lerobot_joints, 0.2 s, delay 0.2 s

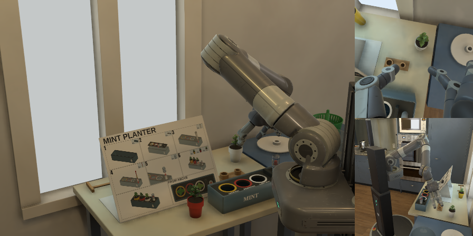R joints 33 56 -68 117 79 70 -31, 175 -576 153, 29 -36 -88, -78 -62 0, 73, tips 0 -49 176, 30 124 157, 0 47 178, -30 125 157. Torso joints 824. Base. Camera 407 1479 1060, 2 -93 -37, -100 -2 -1
{"j1.pos": 33.4, "j2.pos": 56.3, "j3.pos": -67.8, "j4.pos": 116.8, "j5.pos": 78.5, "j6.pos": 70.2, "j7.pos": -31.2, "grip.pos": 48, "thumb_x.pos": 0.0, "thumb_y.pos": -49.5, "thumb_z.pos": 175.9, "index_x.pos": 30.3, "index_y.pos": 124.5, "index_z.pos": 157.0, "middle_x.pos": 0.0, "middle_y.pos": 47.1, "middle_z.pos": 178.3, "ring_x.pos": -30.3, "ring_y.pos": 124.7, "ring_z.pos": 156.8, "t1.pos": 823.9, "forward.pos": 0.0, "left.pos": 0.0, "turn_left.pos": 0.0}

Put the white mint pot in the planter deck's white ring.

{"j1.pos": 29.8, "j2.pos": 64.8, "j3.pos": -68.4, "j4.pos": 111.3, "j5.pos": 94.1, "j6.pos": 62.6, "j7.pos": -13.5, "grip.pos": 48, "thumb_x.pos": 0.0, "thumb_y.pos": -49.4, "thumb_z.pos": 175.9, "index_x.pos": 30.3, "index_y.pos": 123.7, "index_z.pos": 157.3, "middle_x.pos": 0.0, "middle_y.pos": 47.4, "middle_z.pos": 178.3, "ring_x.pos": -30.3, "ring_y.pos": 125.1, "ring_z.pos": 157.0, "t1.pos": 824.0, "forward.pos": 0.2, "left.pos": 0.0, "turn_left.pos": 0.0}
